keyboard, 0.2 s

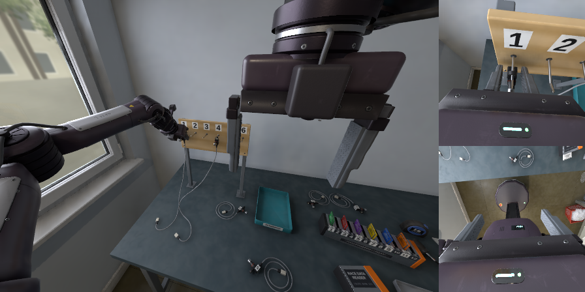R 79 112 148, 0 100 -1, 97 -1 -24, 110. L -185 321 677, 18 70 69, 97 0 -25, 34. Base. Camera 698, 0 48 88, 100 0 0

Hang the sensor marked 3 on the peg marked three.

L> r2
